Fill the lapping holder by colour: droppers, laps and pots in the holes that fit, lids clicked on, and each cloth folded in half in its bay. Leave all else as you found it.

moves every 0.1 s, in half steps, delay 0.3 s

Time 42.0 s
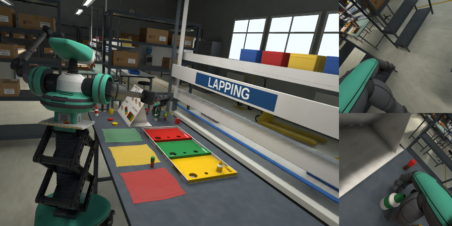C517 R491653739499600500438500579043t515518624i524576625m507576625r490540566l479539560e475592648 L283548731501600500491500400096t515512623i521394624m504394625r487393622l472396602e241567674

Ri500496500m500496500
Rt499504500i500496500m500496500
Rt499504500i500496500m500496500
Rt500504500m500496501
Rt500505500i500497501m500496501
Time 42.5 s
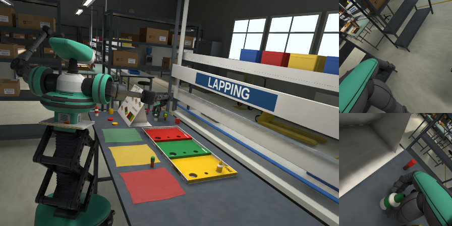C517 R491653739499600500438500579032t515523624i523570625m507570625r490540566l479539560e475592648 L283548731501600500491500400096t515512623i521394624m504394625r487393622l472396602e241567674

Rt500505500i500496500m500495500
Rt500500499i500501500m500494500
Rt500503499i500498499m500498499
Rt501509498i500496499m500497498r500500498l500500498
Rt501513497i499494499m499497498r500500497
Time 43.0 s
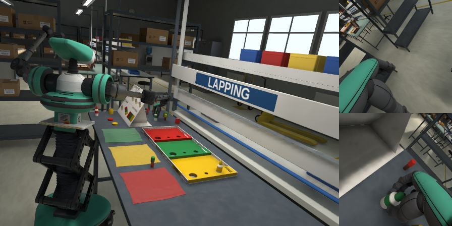C517 R491653739499600500438500579025t515526625i524567626m507565626r490540566l479539560e475592648 L283548731501600500491500400096t515512623i521394624m504394625r487393622l472396602e241567674

Rt501510498i499496499l501500497
Rr500500497
Rr500500497l501501497
Ri500495499r500500497
Rr500500497l500500498
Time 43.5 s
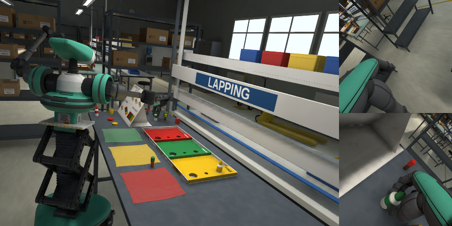C517 R491653739499600500438500579024t515527624i523566625m506565625r490540563l479539557e475592648 L283548731501600500491500400096t515512623i521394624m504394625r487393622l472396602e241567674

Rt500509498m500496498r500500497l500500498
Rt500510498i499495499l500500498
Rr500501498l500501498
R500498500t501510498m500495499l500501498
R502488497r499501499
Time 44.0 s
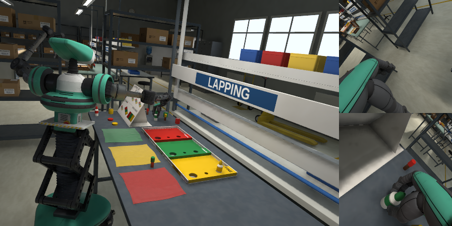C517 R491653739499600500438500579023t515527624i524566625m506565625r491540558l479540553e475592648 L283548731501600500491500400096t515512623i521394624m504394625r487393622l472396602e241567674

R503476495501500498500i499494499r499501499l500501499
R506462490t501511497
R508454486r500501499
R517452470500502500500i499494498m500495498r500502499
R523458456500504500500
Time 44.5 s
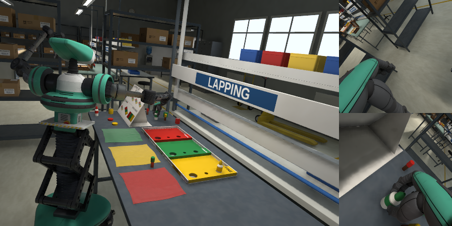C517 R492649738500600500438500579023t514527624i524566626m506565626r490541557l478541551e476591646 L283548731501600500491500400096t515512623i521394624m504394625r487393622l472396602e241567674

R530470439500508500500
R533482429500508500500
R536488424499510502500
R537488422499510502500
R536488424499510502500
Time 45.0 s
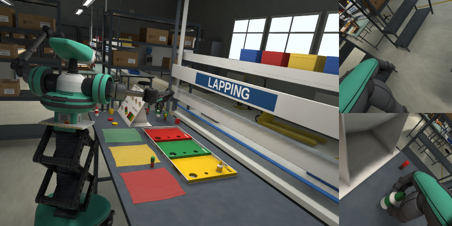C517 R498640726501600501442500581023t514527624i523566625m506565625r490543556l478542551e480586633 L283548731501600500491500400096t515512623i521394624m504394625r487393622l472396602e241567674

R536488424500508500500
R536490424500508500500
R538490425500510500500
R537490422499514502500
R536490424499518502500
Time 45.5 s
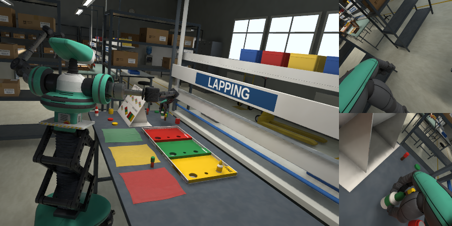C517 R506637709501600501448500585023t514527624i523566625m506565625r490543556l478542551e482581619 L283548731501600500491500400096t515512623i521394624m504394625r487393622l472396602e241567674

R535494423499524502500e487478438
R535496423498528499500
R534496420500532500500
R534496420499532502500
R533496422499532502500
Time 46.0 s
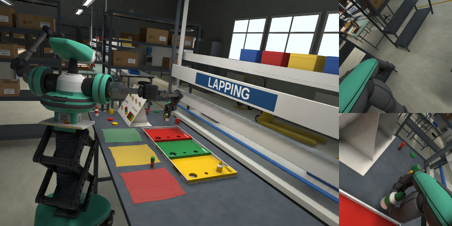C517 R516635687500600501465499594023t514527624i523566625m506565625r490543556l478542551e479573600 L283548731501600500491500400096t515512623i521394624m504394625r487393622l472396602e241567674

R534496425500534500500
R535498423498534499500
R535496423498534499500
R533496422500532500500
R534496420500532500500
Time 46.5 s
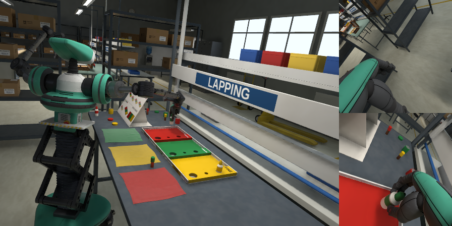C517 R523634669500600501490499600023t514527624i523566625m506565625r490543556l478542551e474568588 L283548731501600500491500400096t515512623i521394624m504394625r487393622l472396602e241567674

R536496421500534500500
R535496423499534502500
R533498422499534502500
R533500422500532500500
R535500423498532499500
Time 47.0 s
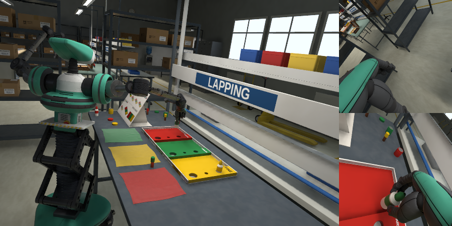C517 R533633647500600501523499597023t514527624i523566625m506565625r490543556l478542551e465564576 L283548731501600500491500400096t515512623i521394624m504394625r487393622l472396602e241567674

R535502423498532499500
R535506423500532500500e485490487
R535506423500530500500
R534506420500530500500
R533506422500532500500
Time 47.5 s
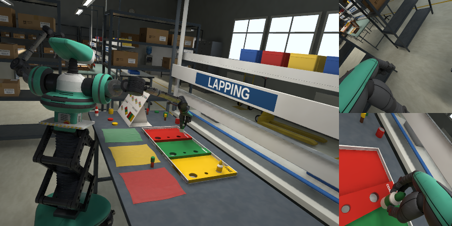C517 R541634628500600500549499587023t514527624i523566625m506565625r490543556l478542551e460562571 L283548731501600500491500400096t515512623i521394624m504394625r487393622l472396602e241567674

R533506422500532500500
R535504423498532499500
R535506423498530499500
R535506423500530500500e502500504
R535506423500532500500
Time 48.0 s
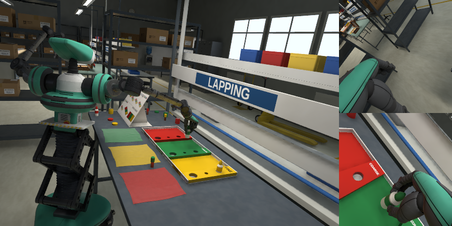C517 R550635608500600501571499570023t514527624i523566625m506565625r490543556l478542551e458562568 L283548731501600500491500400096t515512623i521394624m504394625r487393622l472396602e241567674

R534506425497532501500
R529504433497528501500
R524502445500522500500
R519502458500516500500e504518498
R514502471498512499500e502516497
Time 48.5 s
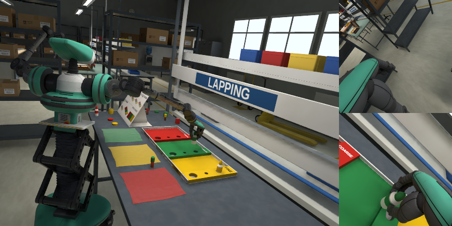C517 R558637589500600500587500549023t514527624i523566625m506565625r490543556l478542551e459563569 L283548731501600500491500400096t515512623i521394624m504394625r487393622l472396602e241567674

R507502483e499508497
R501500494
R500498500500500500500
hold
hold
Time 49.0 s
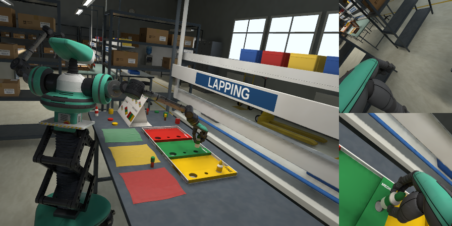C517 R561637582500600500591500541023t514527624i523566625m506565625r490543556l478542551e460566569 L283548731501600500491500400096t515512623i521394624m504394625r487393622l472396602e241567674

R498502499
R498506499
R498510499
R499512502
R499512502
R499510502
R500510500
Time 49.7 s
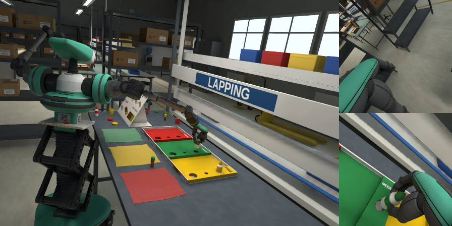C517 R560639582500600500591500541023t514527624i523566625m506565625r490543556l478542551e460567569 L283548731501600500491500400096t515512623i521394624m504394625r487393622l472396602e241567674

R500512500
R500512500
R500512500
R500510500
R500510500
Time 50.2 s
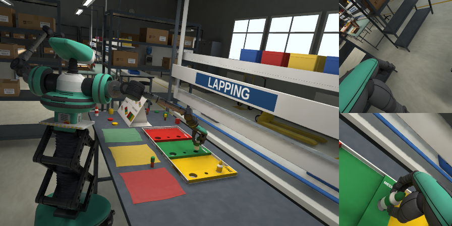C517 R560642582500600500591500541023t514527624i523566625m506565625r490543556l478542551e460568569 L283548731501600500491500400096t515512623i521394624m504394625r487393622l472396602e241567674

R500508500
R500506500
R498504499i499493498
R498506499
R500506500
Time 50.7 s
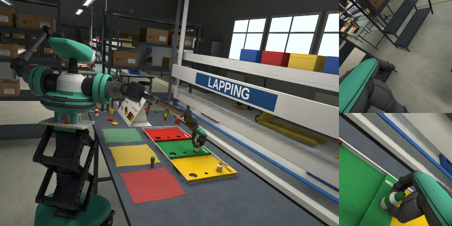C517 R560645582500600500591500541023t514527624i523566625m506565625r490543556l478542551e461570569 L283548731501600500491500400096t515512623i521394624m504394625r487393622l472396602e241567674

R500506500
R500504500
R499504502
R500504500
R500506500
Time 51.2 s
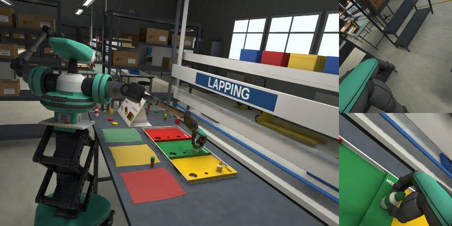C517 R560646582500600500591500541023t514527624i523566625m506565625r490543556l478542551e461571569 L283548731501600500491500400096t515512623i521394624m504394625r487393622l472396602e241567674

R500506500
R500508500
R500506500
R500504500
R500504500
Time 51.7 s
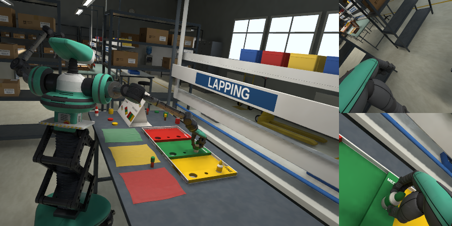C517 R560648582500600500591500541023t514527624i523566625m506565625r490543556l478542551e461572569 L283548731501600500491500400096t515512623i521394624m504394625r487393622l472396602e241567674

hold
R502504501
R502504501
R499504502
R499504502
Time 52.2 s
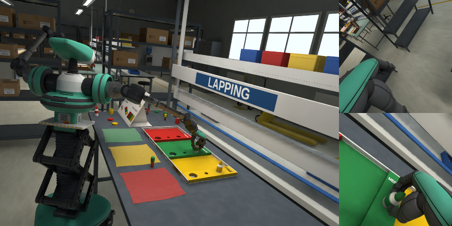C517 R560649582500600500591500541023t514527624i523566625m506565625r490543556l478542551e461572569 L283548731501600500491500400096t515512623i521394624m504394625r487393622l472396602e241567674

Rt502512497m501497499
hold
R500500500
hold
hold
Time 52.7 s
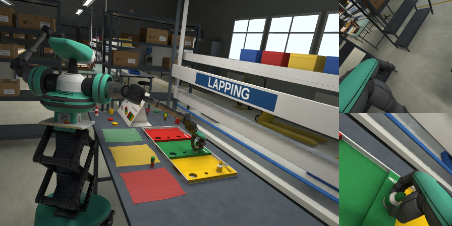C517 R560650582500600500591500541023t514527624i523565625m507565625r490543556l478542551e461573569 L283548731501600500491500400096t515512623i521394624m504394625r487393622l472396602e241567674

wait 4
Li501500500r500505501
Lm501500500r500528499l501515506
Li502500500m502500500r501560478l505546502
Lr502559452l507563478
Lr504535447l506548454
Ll504519457
